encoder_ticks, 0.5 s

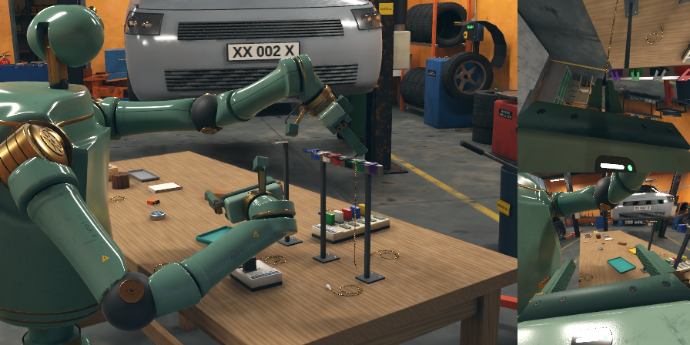R joints 44 33 -33 98 -71 87 -106, 426 -62 254, -29 96 5, 94 28 19, 110. L joints 97 -7 -59 50 70 -104 81, 690 -22 319, 64 0 -77, -1 100 -1, 7. Torso joints 334. Base. Camera 404 -1374 595, 5 97 -23, 100 -6 -2
2549,2426,1668,3159,1241,3033,845,110,3147,1963,1379,2613,2848,860,2964,7,334,0,0,2048

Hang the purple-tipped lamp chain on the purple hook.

2550,2425,1668,3158,1240,3033,846,110,3121,2002,1355,2664,2783,924,2957,0,334,0,0,2048
